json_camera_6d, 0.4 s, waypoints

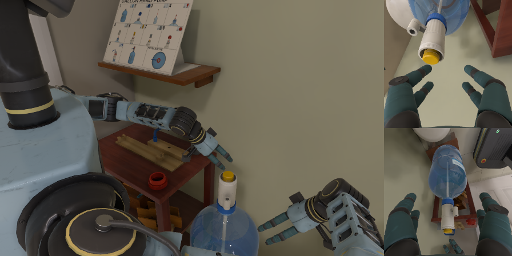R 253 269 685, -30 54 79, -83 26 -49, 112, tips 19 -66 131, 19 66 131, -19 66 131, -19 -66 131. L 97 104 851, 56 56 61, -46 -40 79, 58, tips 18 37 131, 19 -37 131, -19 -37 131, -19 36 131. Base. Camera 1453, -1 -89 -46
{"right": {"position": [0.253, 0.269, 0.685], "rotation": [0.474, 0.799, -0.369, -0.829, 0.264, -0.494], "gripper": 0.112, "thumb": [0.019, -0.066, 0.131], "index": [0.019, 0.066, 0.131], "middle": [-0.019, 0.066, 0.131], "ring": [-0.019, -0.066, 0.131]}, "left": {"position": [0.097, 0.104, 0.851], "rotation": [-0.688, 0.725, -0.030, -0.460, -0.403, 0.791], "gripper": 0.058, "thumb": [0.018, 0.037, 0.131], "index": [0.019, -0.037, 0.131], "middle": [-0.019, -0.037, 0.131], "ring": [-0.019, 0.036, 0.131]}, "base": [0.000, 0.000, 0.000]}

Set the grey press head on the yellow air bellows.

{"right": {"position": [0.253, 0.269, 0.686], "rotation": [0.474, 0.799, -0.369, -0.829, 0.264, -0.494], "gripper": 0.112, "thumb": [0.019, -0.066, 0.131], "index": [0.019, 0.066, 0.131], "middle": [-0.019, 0.066, 0.131], "ring": [-0.019, -0.066, 0.131]}, "left": {"position": [0.036, 0.045, 1.009], "rotation": [-0.513, 0.842, -0.167, -0.716, -0.312, 0.624], "gripper": 0.059, "thumb": [0.018, 0.037, 0.131], "index": [0.019, -0.038, 0.131], "middle": [-0.019, -0.037, 0.131], "ring": [-0.019, 0.037, 0.131]}, "base": [0.000, 0.000, 0.000]}
